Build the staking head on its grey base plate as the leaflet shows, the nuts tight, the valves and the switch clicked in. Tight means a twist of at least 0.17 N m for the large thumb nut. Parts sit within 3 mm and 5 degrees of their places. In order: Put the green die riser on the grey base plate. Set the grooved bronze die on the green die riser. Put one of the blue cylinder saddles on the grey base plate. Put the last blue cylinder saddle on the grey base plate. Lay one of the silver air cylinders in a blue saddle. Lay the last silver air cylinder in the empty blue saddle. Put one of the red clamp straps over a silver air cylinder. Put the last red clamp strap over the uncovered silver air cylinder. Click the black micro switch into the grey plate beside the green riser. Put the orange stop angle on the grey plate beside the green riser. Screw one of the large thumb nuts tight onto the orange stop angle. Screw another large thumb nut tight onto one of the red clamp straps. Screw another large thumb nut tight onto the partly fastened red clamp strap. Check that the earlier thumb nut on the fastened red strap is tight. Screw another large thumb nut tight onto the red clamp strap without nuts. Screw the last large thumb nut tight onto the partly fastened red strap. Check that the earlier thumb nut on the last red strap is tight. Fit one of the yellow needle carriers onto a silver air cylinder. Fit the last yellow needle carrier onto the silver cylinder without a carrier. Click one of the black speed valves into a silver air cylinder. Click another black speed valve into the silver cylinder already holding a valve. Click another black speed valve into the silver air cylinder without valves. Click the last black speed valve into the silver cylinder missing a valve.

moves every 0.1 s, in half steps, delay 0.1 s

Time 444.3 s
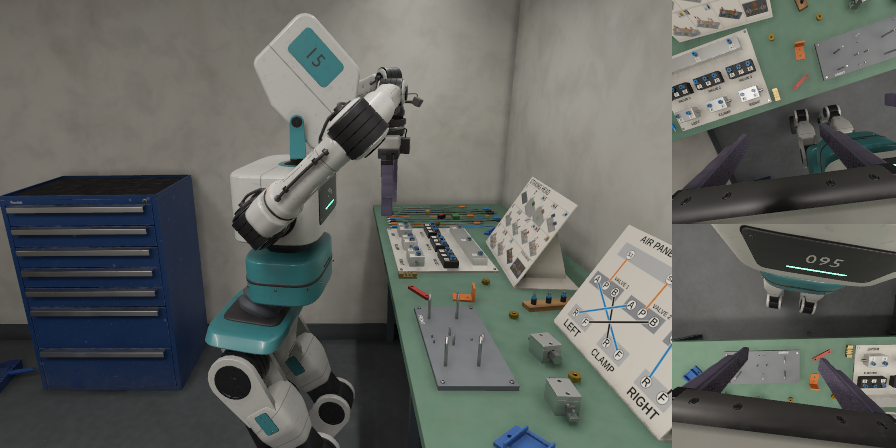C517 R534574519500600500518500598128e512520449 L539566591500600500482500402128e500518652

hold
R500496500 L500496500
R500482500e500482500 L500482500e500482500
R500466500e500464500 L500466500e500464500
R500454500e500456500 L500454500e500456500
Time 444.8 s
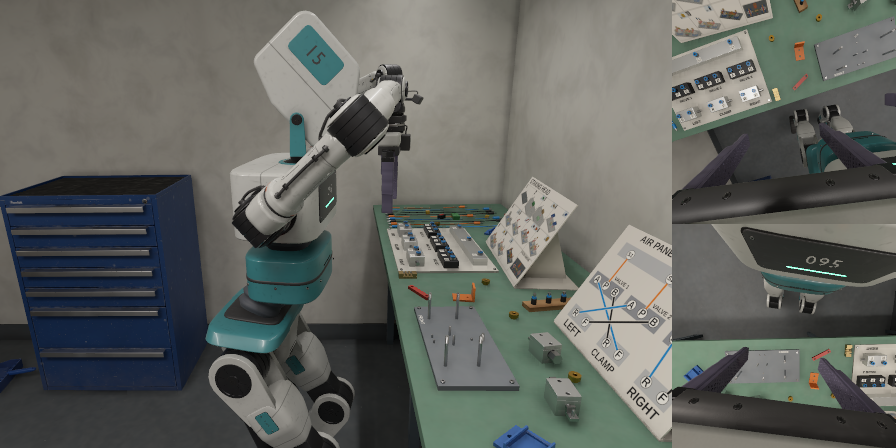C517 R534571519500600500518500598128e512519449 L539563591500600500482500402128e500517652

R500448500e499456501 L500448500e500454497
R500450500e499456501 L500450500e500456497
R500458500e500458500 L500458500e500458500
R500460500e500458500 L500460500e500458500
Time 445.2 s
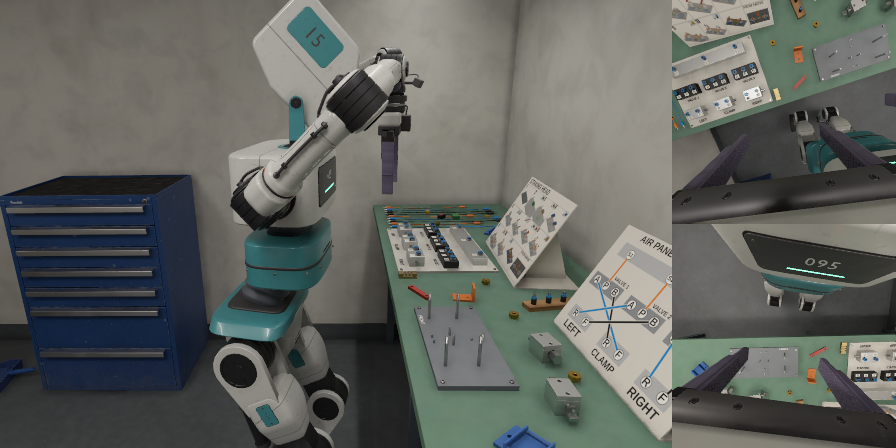C517 R534560519500600500518500598128e512509449 L539552591500600500482500402128e500507652

R500462500e500460500 L500462500e500460500
R500466500e501462499 L500466500e501462501
R500478500e503468497 L500478500e501468504
R500492500
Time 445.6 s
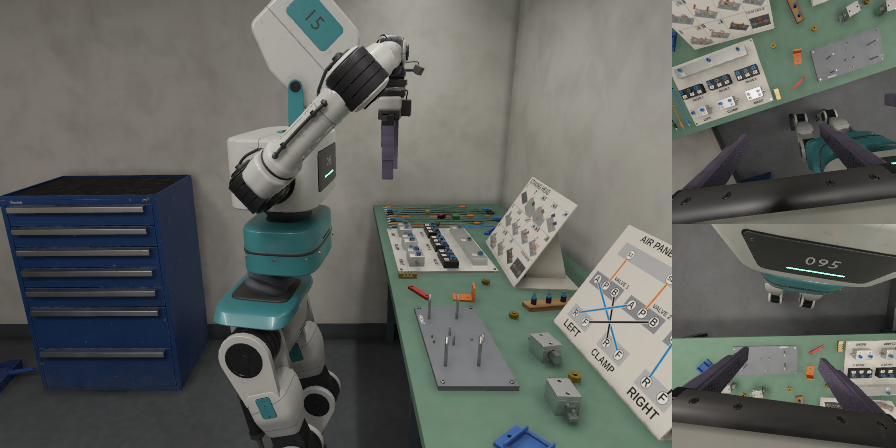C517 R534552519500600500518500598128e512500449 L539544591500600500482500402128e500498652

hold
hold
hold
hold
hold
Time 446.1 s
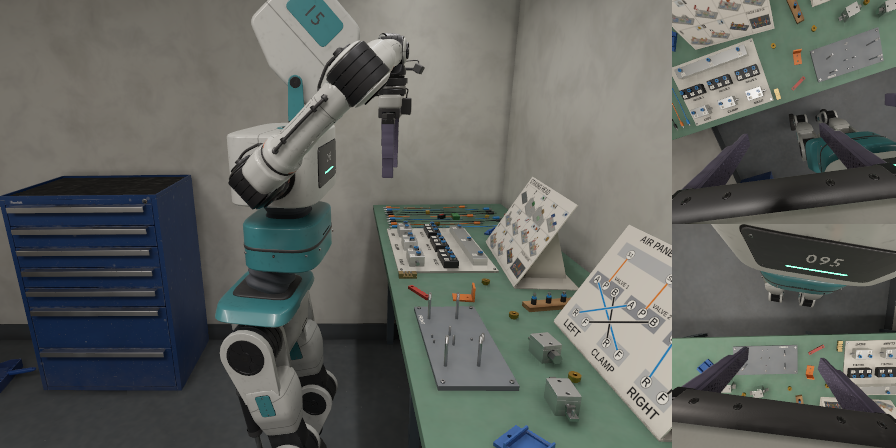C517 R534552519500600500518500598128e512498449 L539544591500600500482500402128e500496652

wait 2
R498510483500506500460 L504512504500490500500
R497526462500512500460 L511526512500478500500
R496544435500518500460 L518546519500460500500
R497558412500526500460e467534421 L525566526500444500500
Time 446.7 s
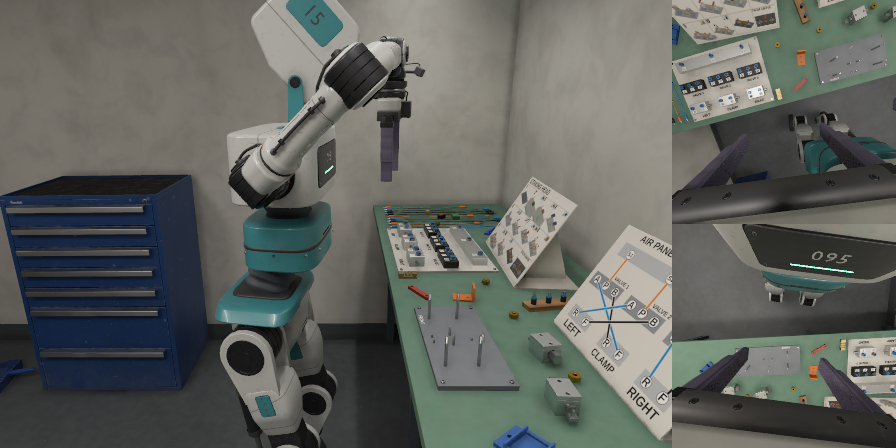C517 R533555515500600500523500597122e511500445 L540547592500600500490500401128e500497653

R496564402500530500476e455540414 L531582534500430500500
R493566399500530500500e450548415 L536590538500422500500
R492568398499530501500e447554420 L538594541501420499500
R493568396499532501500e440556427 L538594541501420499500
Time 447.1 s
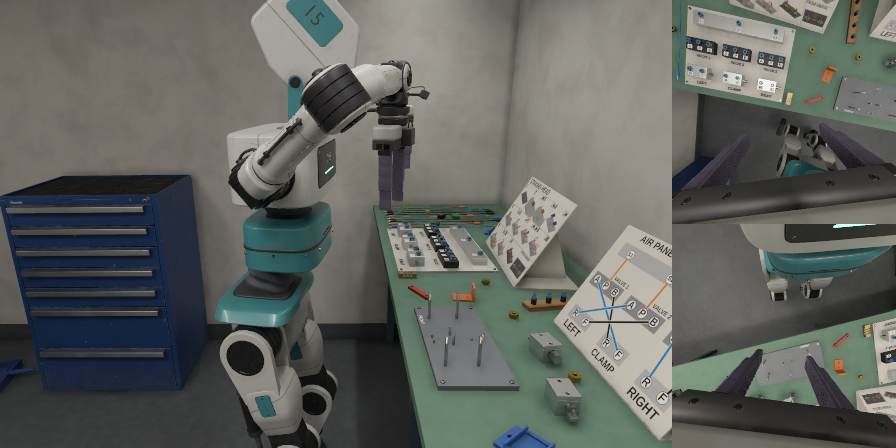C517 R532569495501600501543499591076e502509426 L547564599499600500540500408128e500502658

R495568398499532501500 L535594541500420500500
R495568398499530501500 L535592541501420499500
R495568398497530500500 L536588538501424499500
R493568396497532500500 L531580534501432499500
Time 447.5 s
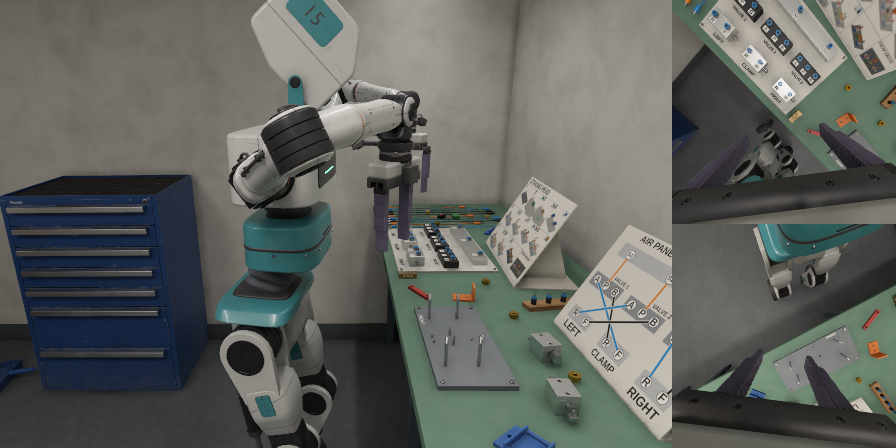C517 R531584472500600501563499578076e488523411 L555585608499600500585501448128e502507661

R493566396499532499500 L526566528501444499500
R493566396499530499500 L522552523501454499500
R495568398499530501500 L515534516501468499500
R496568397499532501500 L510520510500482497500
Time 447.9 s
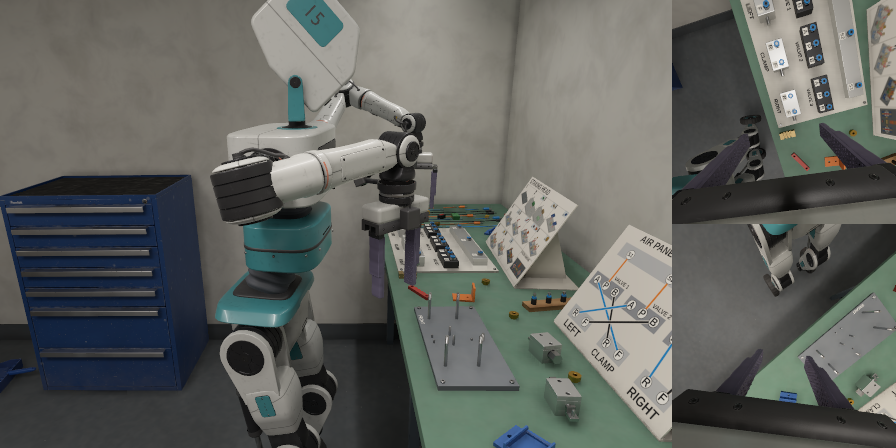C517 R530599449500600501580499561076e470538403 L561600615499600500600501490128e507509660

R496568397497532500500 L505510506500492497500
R496566399499530499500 L500502500500498500500
R496558411499526499500
R498548425497522500500
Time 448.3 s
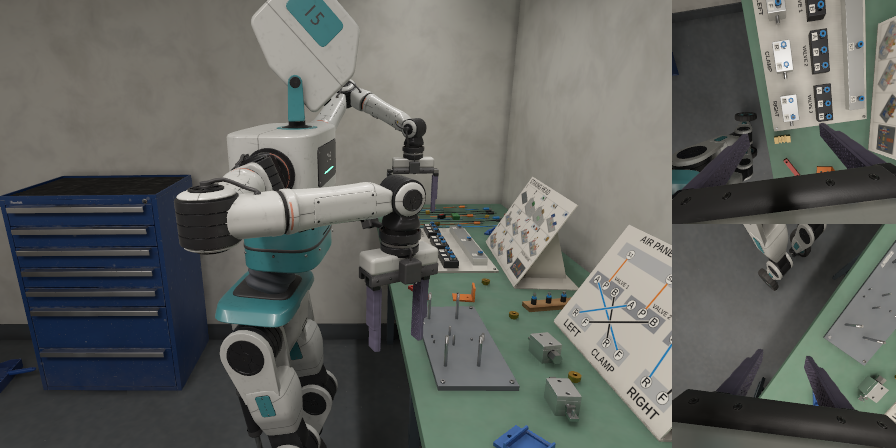C517 R528614427500600501592500540076e457547402 L562603616500600500600500499128e507509660

R500534448497516500500
R500520467499510499500
R499510484
L500500500
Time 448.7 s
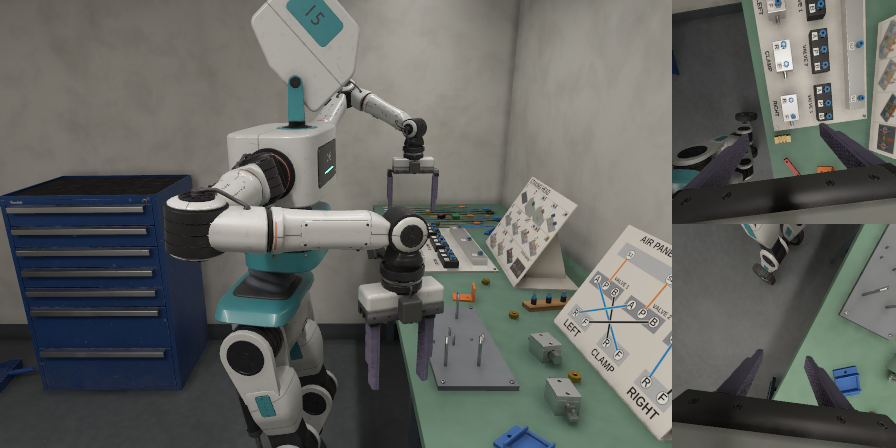C517 R528623415500600501596500528076e454549402 L562603616500600500600500499128e507509660

hold
hold
hold
hold
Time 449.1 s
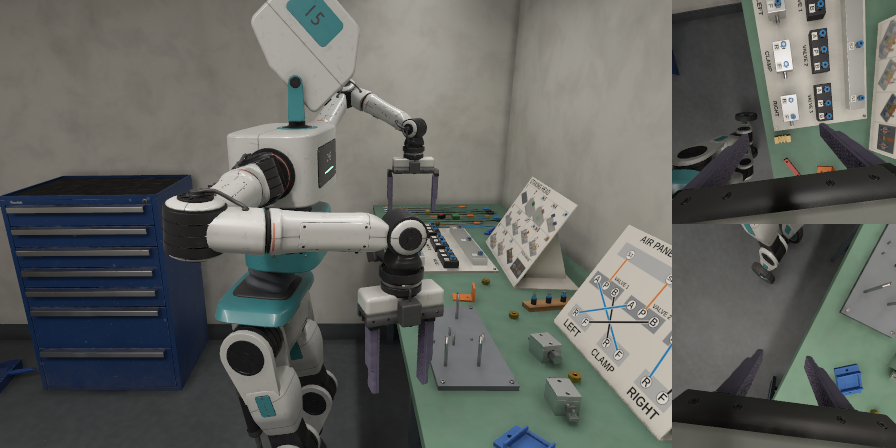C517 R528623414500600500596500528076e454549402 L562603616500600500600500499128e507509660

B500500502
B500500506
B500500513
B500500520
R503500500 B500500528
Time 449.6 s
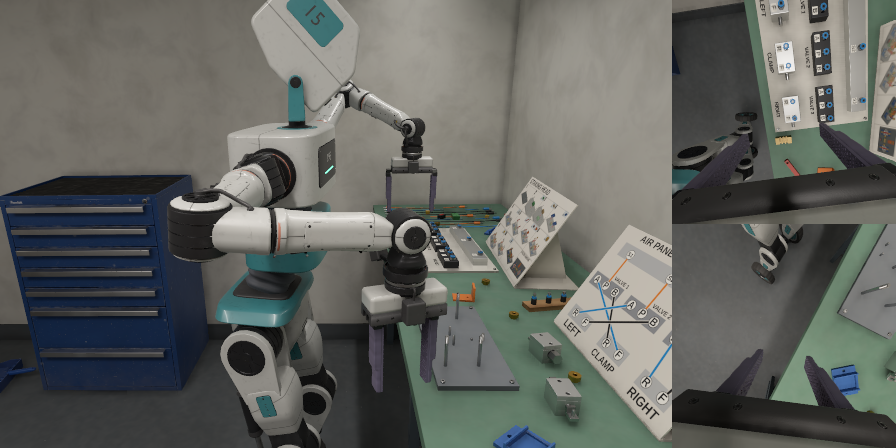C517 R530623415500600500596500529076e456549402 L560603618500600500600500501128e505509661

L499500501 B500500534
B500500540
B500500546
B500500552
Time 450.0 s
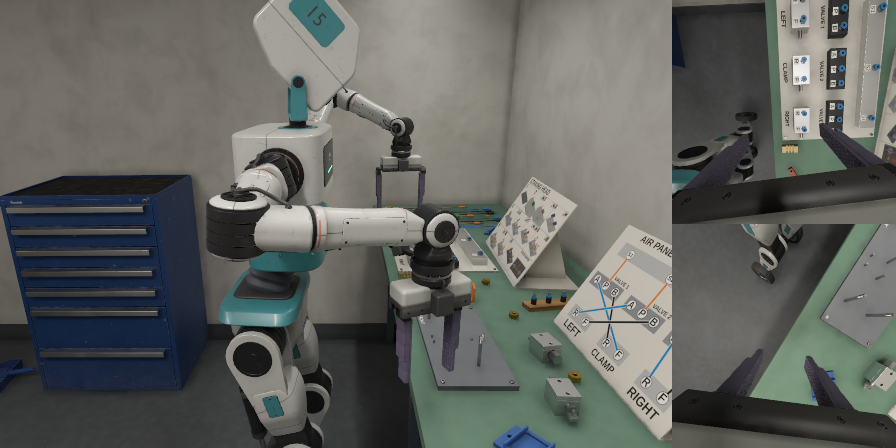C517 R543623423500600500592500539076e471549402 L552603628500600500599500511128e492509665

B500500558
R501498501 L500500503 B500500563
B500500567
B500500570
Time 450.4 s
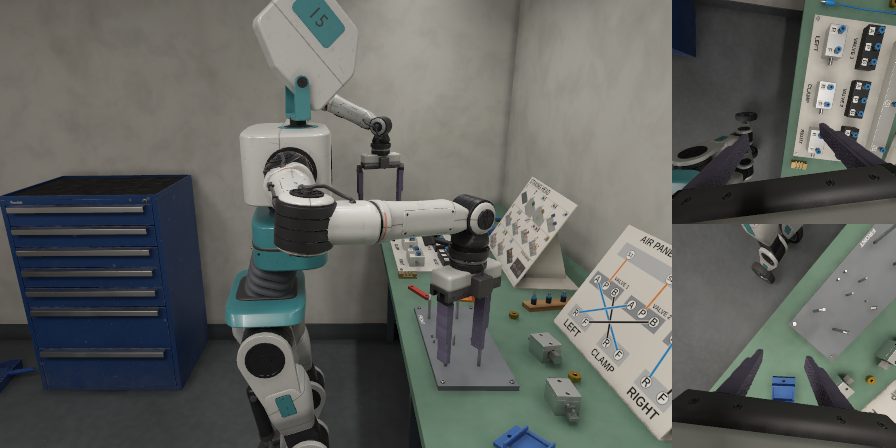C517 R562623439500600500584500555076e495549406 L535603642500600500596500528128e470510669

B500500574
B500500577
B500500579
B500500581
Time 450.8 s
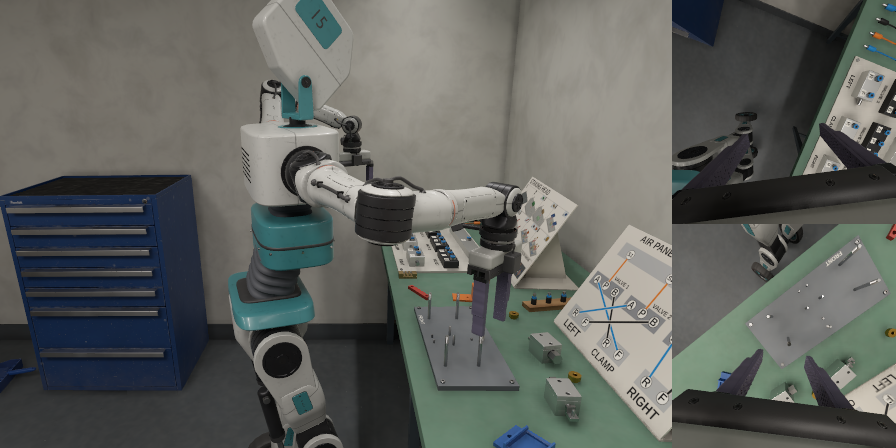C517 R582623465500600500569500572076e525549418 L510603657500600500587500549128e441510668

L499500499 B500500582
B500500583
B500500583
B500500582
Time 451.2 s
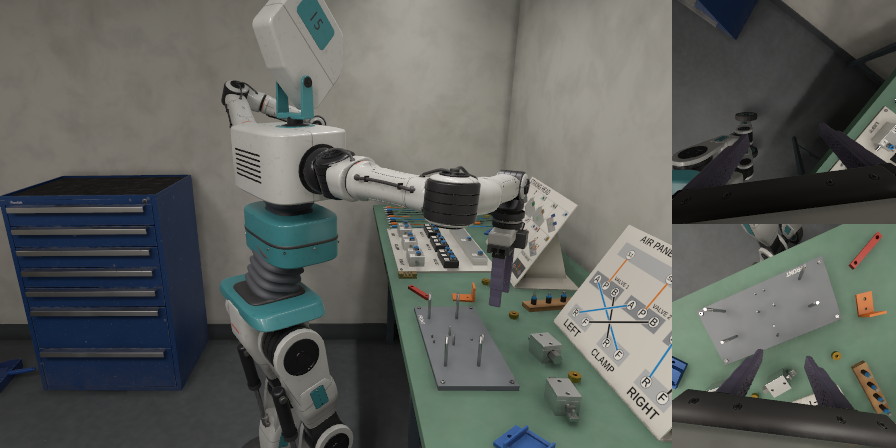C517 R598623498500600500549500587076e554549438 L479603666500600500572500569128e409510659

B500500581
B500500579
B500500576
B500500573
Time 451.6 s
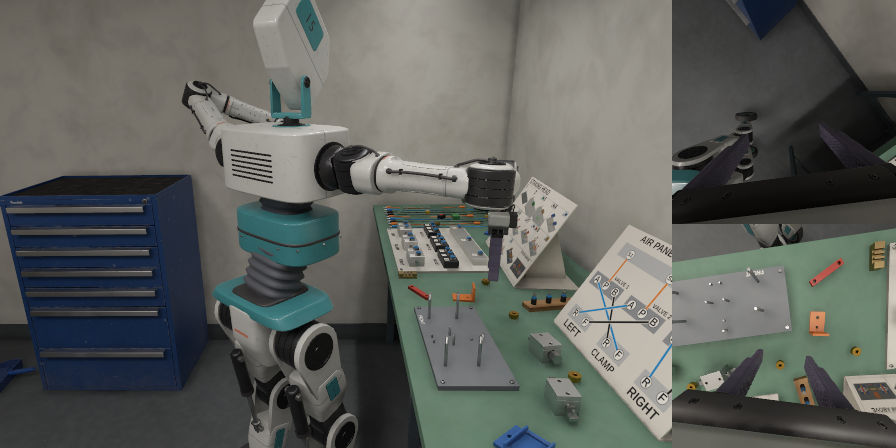C517 R604623534500600500526500597076e576549464 L448603666500600500552500585128e381510642

B500500570
B500500566
B500500562
B500500557
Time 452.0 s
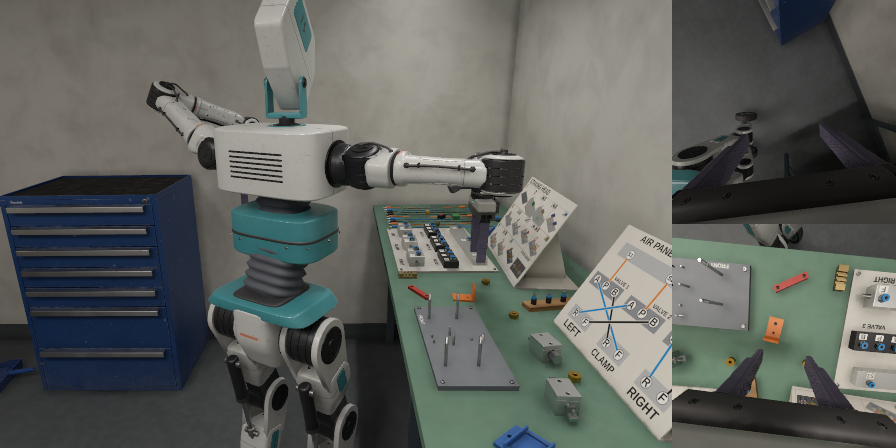C517 R602623565500600500504500600076e590549491 L421603661500600500533500594128e361510623

B500500551
B500500545
L501500501 B500500539
B500500533
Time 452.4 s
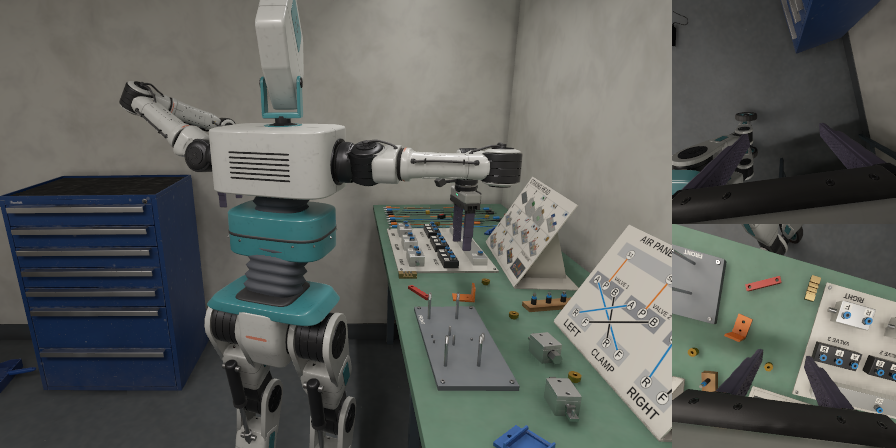C517 R596623587500600500488500599076e596549513 L402603653500600500517500599128e349510606

R500500497 B500500526
B500500520
B500500513
R501502499 L503500500
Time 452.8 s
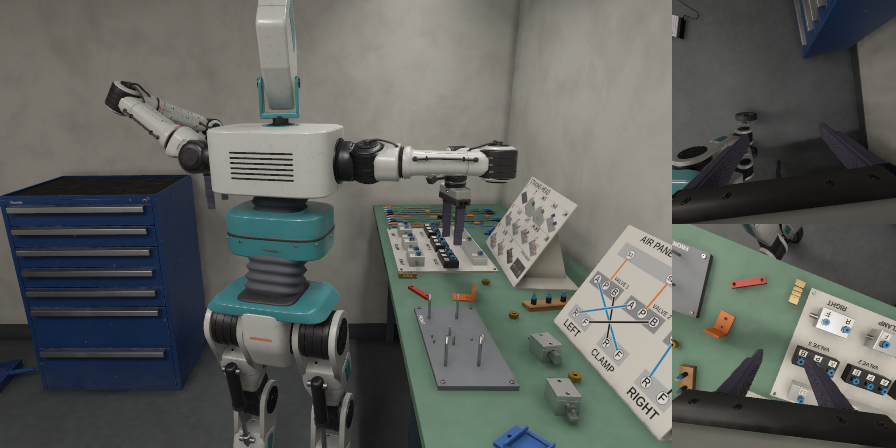C517 R592623598500600500480500598076e598549524 L393603648500600500509500600128e344510597

B503500502
B510500502
B518500505
B526500507
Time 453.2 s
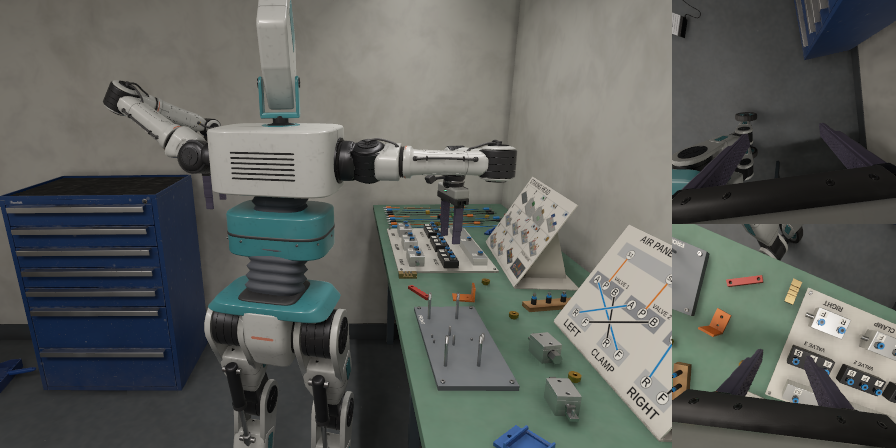C517 R591623601500600500479500598076e599549527 L392603648500600500507500600128e344509597

R500500503 B534500509
B541501511
B547501512
B553501514
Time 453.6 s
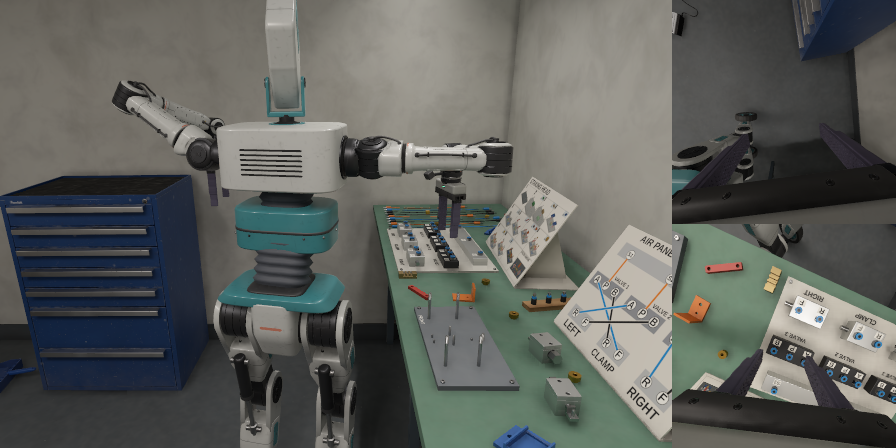C517 R593623619500600500476500597076e602549545 L393603660500600500505500600128e346509608

B558500515
B562501517
B565501517
B568501518
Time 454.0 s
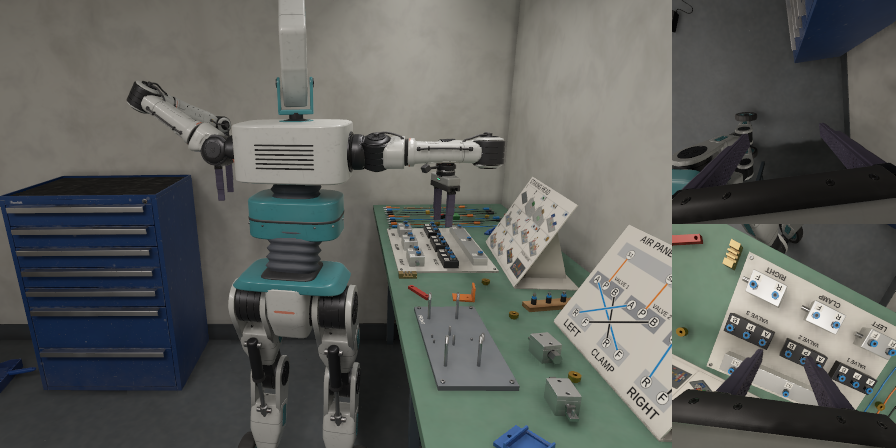C517 R595623650500600500471500596076e608549576 L393603682500600500500500600128e349509627

B569501518
B570501519
B569501518
B567501518
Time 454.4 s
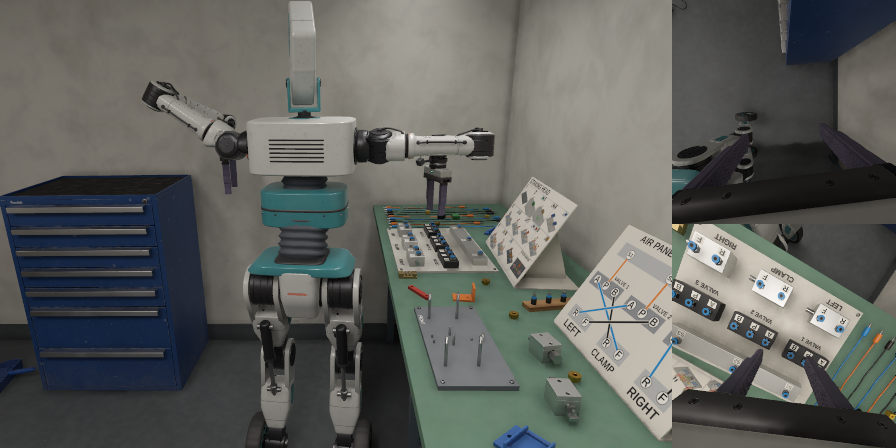C517 R596623687500600500466500594076e612549614 L392603708500600500494500600128e351509650

B565501517
B562501517
B558501516
B553501514
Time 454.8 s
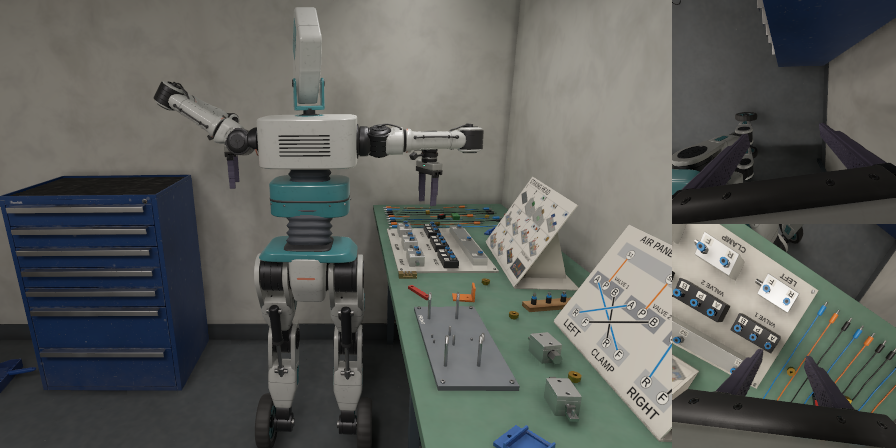C517 R594623722500600500461500592076e615549651 L390603732500600500489500599128e352509673

B547501512
B541501511
B534500509
B526500507
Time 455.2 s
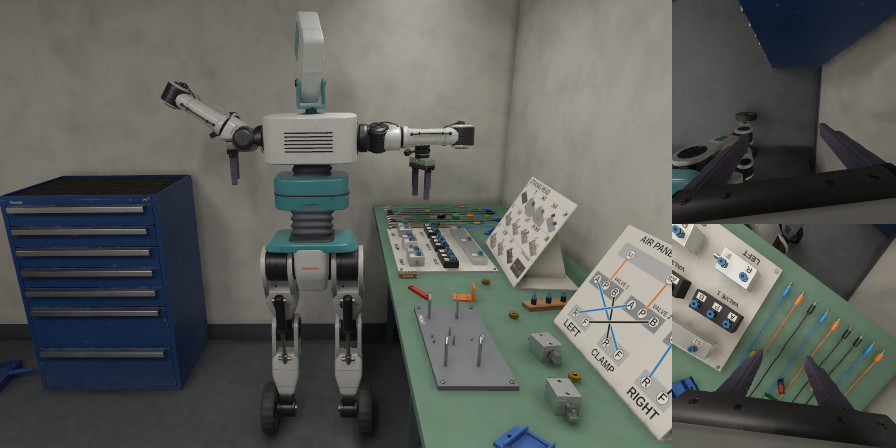C517 R591623749500600500457500590076e615549677 L387603750500600500485500599128e351509689

B518500505
B510500503
hold
hold
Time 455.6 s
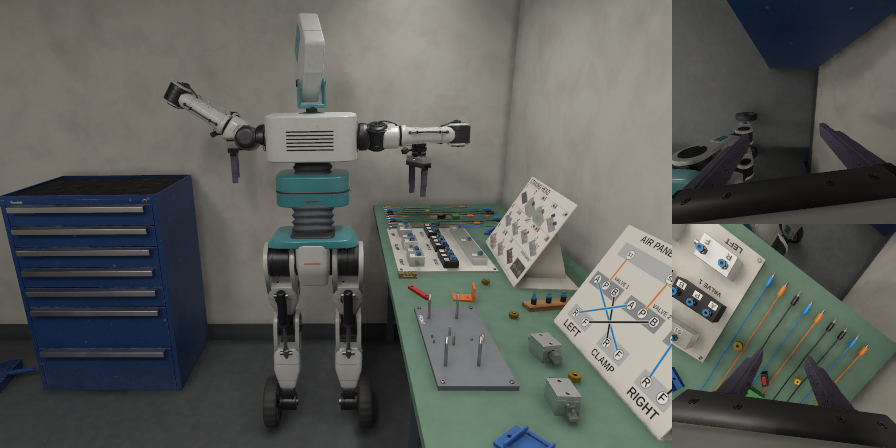C517 R590623759500600500456500590076e615549689 L385603757500600500483500599128e351509696

R518506502500506500500
R539514510500514500500
R569526518500522500500
R593536523500530500500
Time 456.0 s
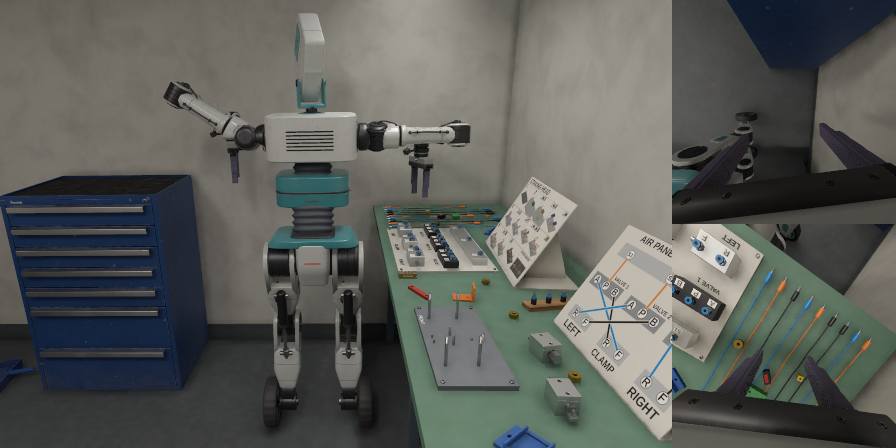C517 R594624760500600500461500592076e615549688 L385603757500600500484500599128e351509696

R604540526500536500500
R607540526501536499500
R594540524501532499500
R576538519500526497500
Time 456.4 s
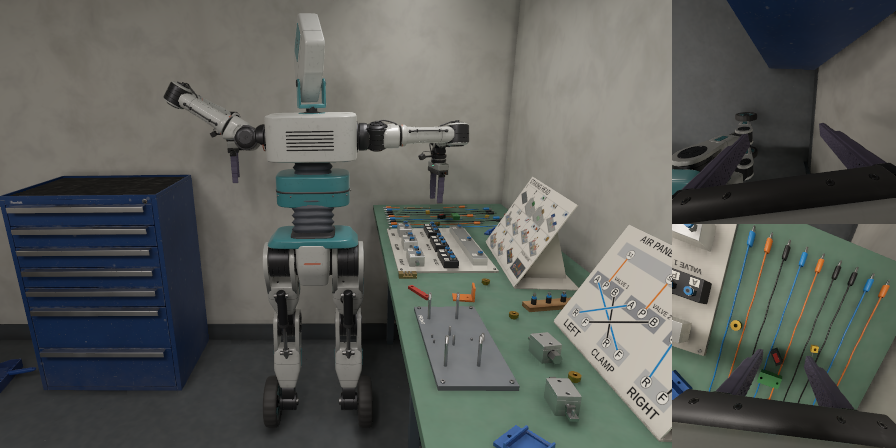C517 R616633765499600500485500599076e615549692 L385603757500600500484500599128e351509696

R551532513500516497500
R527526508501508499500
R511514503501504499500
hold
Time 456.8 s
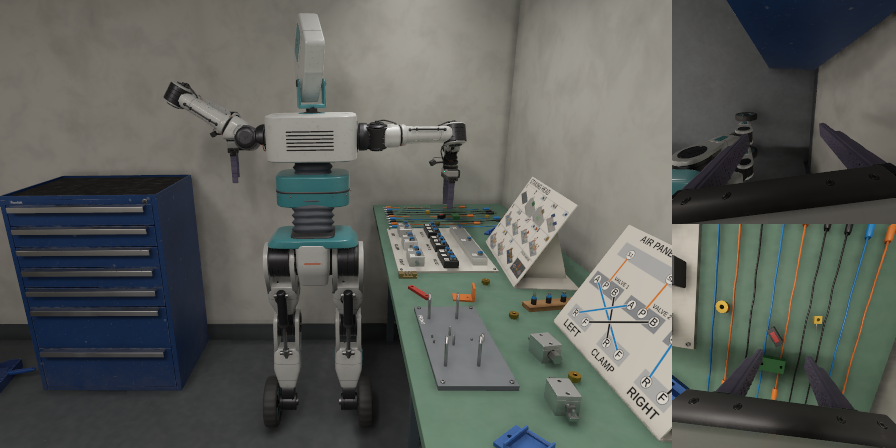C517 R628640768499600500499500600076e613549698 L385603757500600500484500599128e351509696

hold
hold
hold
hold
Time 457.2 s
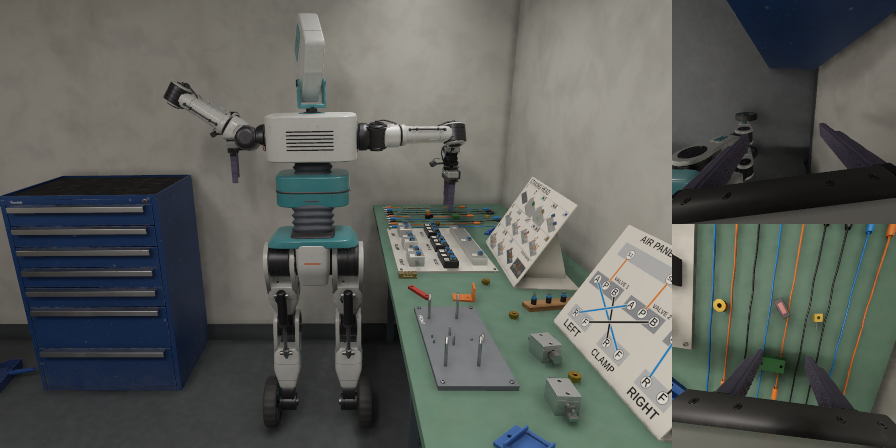C517 R628641768500600500499500600076e613550699 L385603757500600500484500599128e351509696

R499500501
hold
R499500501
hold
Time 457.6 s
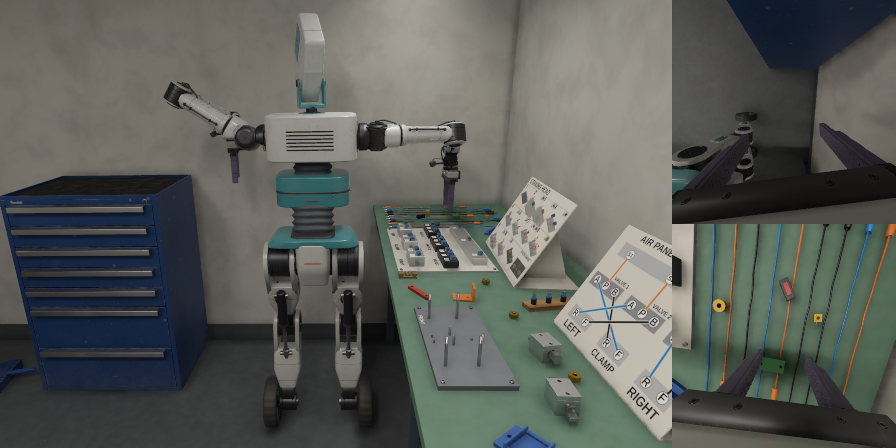C517 R628640768500600500499500600076e613549699 L385603757500600500484500599128e351509696

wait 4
R510498493
R519496485500502500500
R529496478500504500500
R533496474500504500500
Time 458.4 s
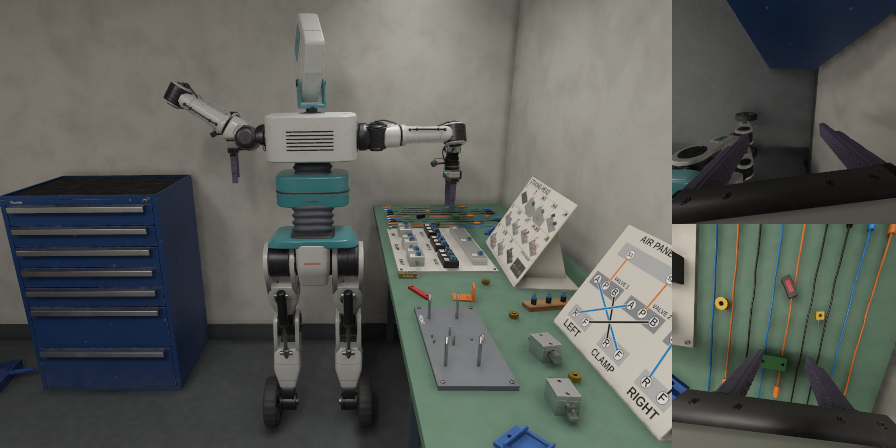C517 R630640767500600500500500600076e614550697 L385603757500600500484500599128e351509696

R526502478500504500500
R516506488
R509504495
R503502497
